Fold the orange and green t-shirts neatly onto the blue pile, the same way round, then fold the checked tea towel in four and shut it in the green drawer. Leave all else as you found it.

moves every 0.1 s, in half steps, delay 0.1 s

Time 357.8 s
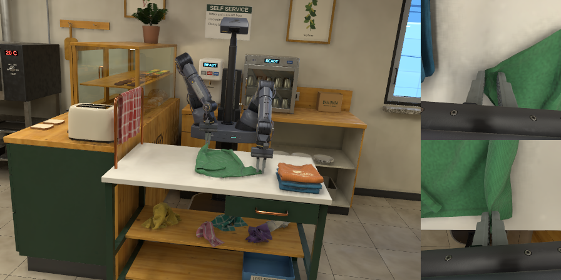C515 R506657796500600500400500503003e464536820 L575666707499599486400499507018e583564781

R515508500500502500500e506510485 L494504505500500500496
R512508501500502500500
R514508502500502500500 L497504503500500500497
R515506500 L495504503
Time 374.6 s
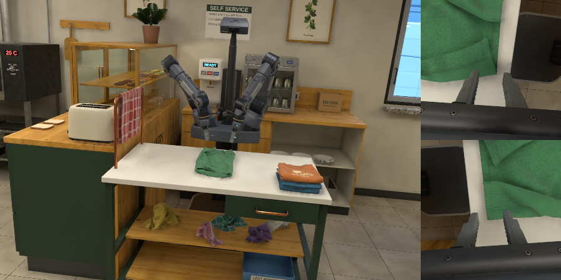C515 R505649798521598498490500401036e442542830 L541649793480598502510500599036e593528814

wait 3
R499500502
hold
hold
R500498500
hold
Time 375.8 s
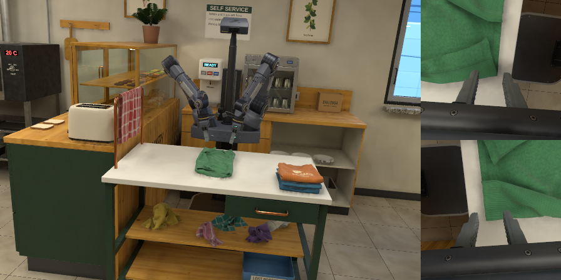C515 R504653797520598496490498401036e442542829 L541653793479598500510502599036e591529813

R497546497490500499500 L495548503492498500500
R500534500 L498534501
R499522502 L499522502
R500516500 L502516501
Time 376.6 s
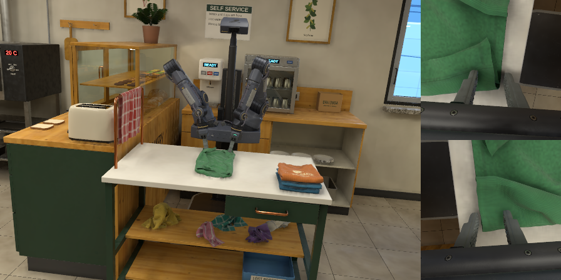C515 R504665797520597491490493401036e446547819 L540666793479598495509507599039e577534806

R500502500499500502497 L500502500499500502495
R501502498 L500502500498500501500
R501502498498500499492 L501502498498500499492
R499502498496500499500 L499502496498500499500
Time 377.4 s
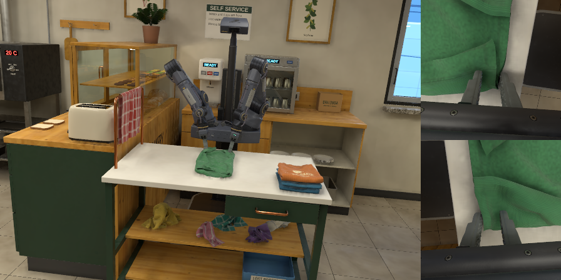C515 R504666796520597488491490401022e447547818 L539666792479597492509510599022e574534806

R499502496498500499496 L501502496498500501496
R500502494496500499500 L501502496
R499502496496500501496 L501502498498500499496
R501502496 L501502496498500499500
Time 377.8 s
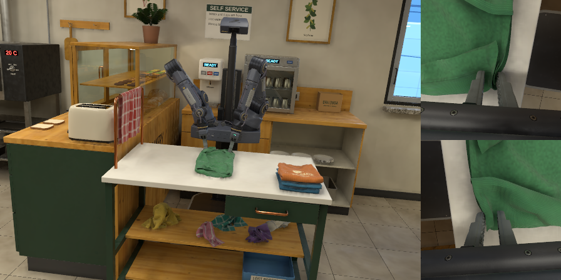C515 R504666794520597486491488401014e448546818 L539666791478597490509512599014e572534807

R501502496498500501496 L501502498498500499496
R499502496 L501502496496500501500
R499502498496500499497 L501504498496500501497
R499502496 L501504498
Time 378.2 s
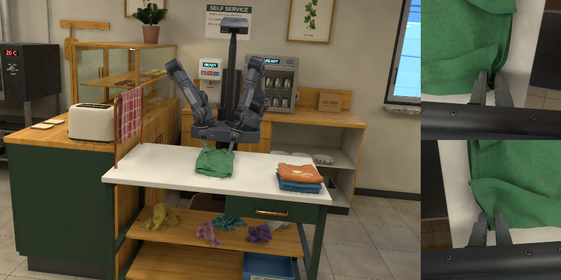C515 R504666793519597484491486401007e449546818 L539666790478597488509515599007e571534808

R499502496498500501500 L501502498498500499500
hold
L502504501
hold
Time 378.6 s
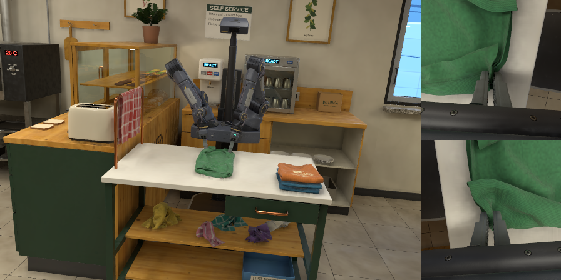C515 R504666793519597483491484402007e449546818 L539666790478597486509516598007e569533809

R500502500500500500497 L502504501500500500497
hold
hold
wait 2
R500502500500500500504 L502504501500500500504
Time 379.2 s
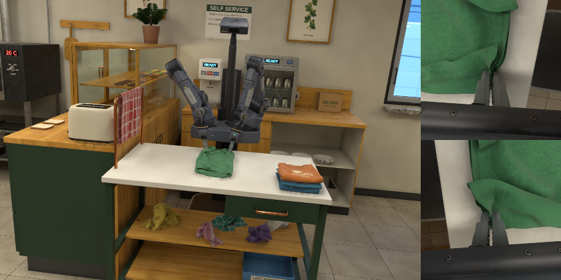C515 R504666793520597483491484402004e449546818 L539666789478597486509516598004e569533809

hold
hold
R502500501 L502500501
hold
L499500502
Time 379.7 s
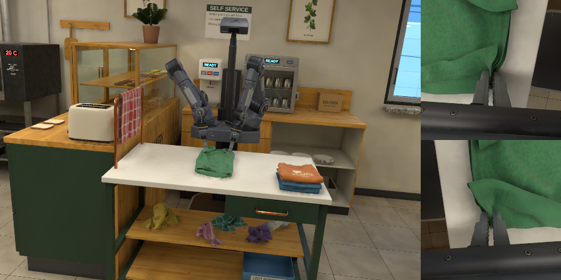C515 R504666793520597483491484402006e449546818 L539666789478596486509516598006e570533809

R499500502
hold
R499500502500500500497
L502500501500500500495
hold
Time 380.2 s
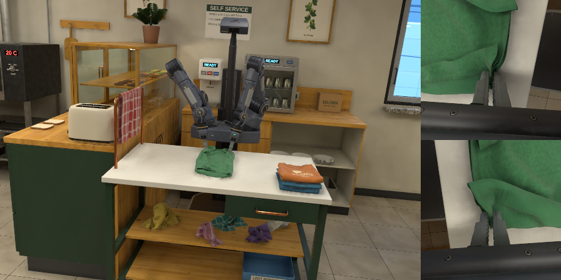C515 R504666793520597483491484402006e449546818 L539666789478597486509516598006e570533809

hold
hold
L499502502
R500500500
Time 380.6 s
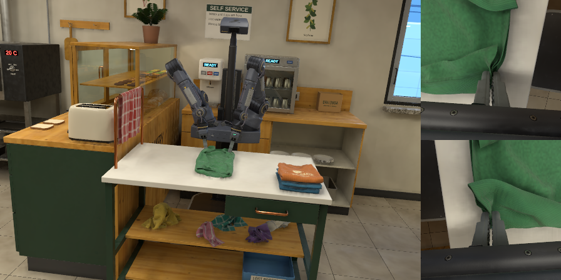C515 R504666793520597483491484402004e449546818 L539666789478597486509516598003e570533809

R499494502 L501496502
R501484504 L501484504502500501500
R502474507 L502474507
R502470507502500501500 L502470507
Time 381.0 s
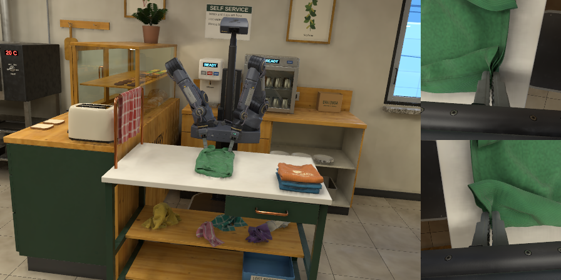C515 R504663793520597483491484402004e449544820 L539663790478597487509515598003e571533809

R500472506 L500472506
R500474506502500501500 L500474506502500499500
R502470509502500501500 L502470509504500499500
R503468511504500499500 L501468511
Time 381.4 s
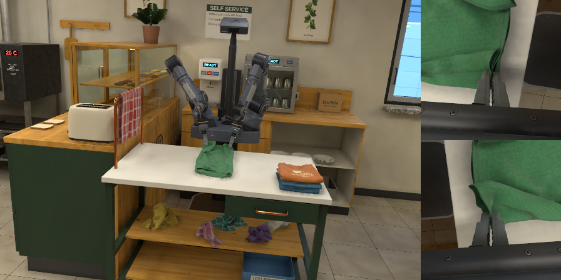C515 R504657794519597484491486401004e447541825 L539657791478597488509514599003e578529813

R502466513504500499500 L502466513504500499500
R502466513504500499500 L501466513506502500500
R502466513504500499500 L501466513
R501466513504500499500 L502466513504500499500
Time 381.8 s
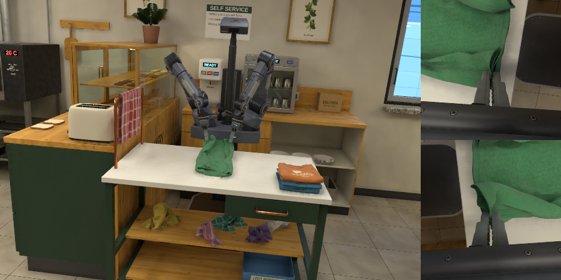C515 R504649797520597488491489401004e445537834 L540649793478597492509511599003e588525819

R501466513504500499500 L502466515504500499500
R502466513504500499500 L501466513506500500500
R503474511504500501500 L502474509
R500486506 L501486504
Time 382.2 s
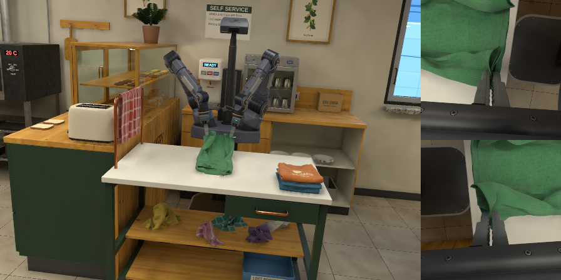C515 R504643799520597490491492401004e444535839 L540643796479598495510507599003e593524823

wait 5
L499500502
hold
L501500502
L501500502
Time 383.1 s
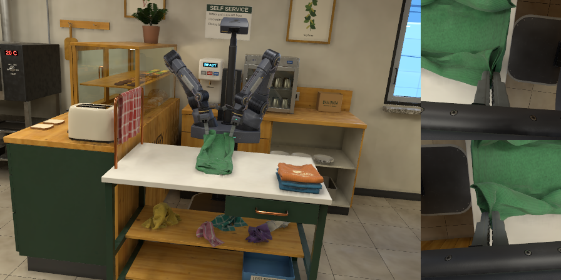C515 R504642799520598491490493401004e444534840 L540642796479598495510507599003e594523824

hold
R501496502 L499496502
R502484507502500499500 L500484508502500501500
R502470513 L502470513
R502462515504500499500 L504462516504500499500
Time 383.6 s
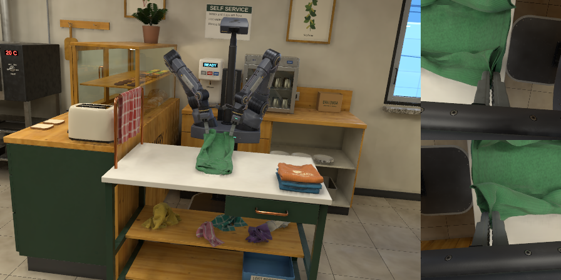C515 R504639801520598492490494401004e444533844 L540639797478598496509506599003e597523827

R501462517 L501464517
R500464515504500501500 L500464515504500499500
R502464515504500501500 L502462515504500499500
R502462515504500499500 L502462515
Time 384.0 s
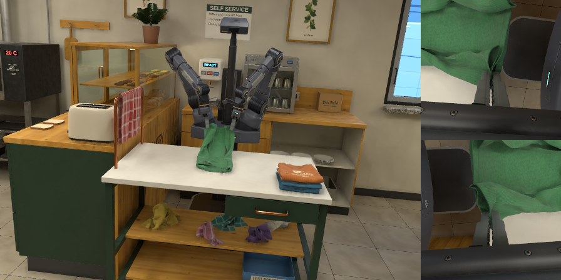C515 R505632803520598494490496401004e445530849 L540632800479598499509503600003e600522831

R502462515504500499500 L502462515504500501500
R502464515504500499500 L502464515504500499500
R502466515 L502468515504500499500
R501478511 L501478511
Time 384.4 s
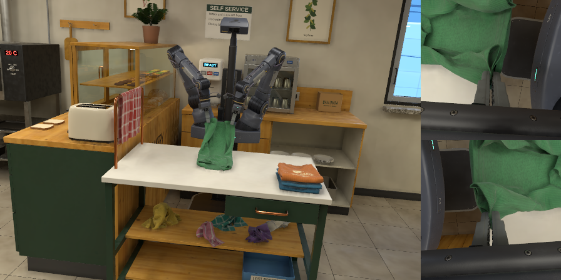C515 R505624806521598497490499400004e447527857 L540624803479598501509501600003e605521837

R501492504502498501500
hold
hold
R501500502
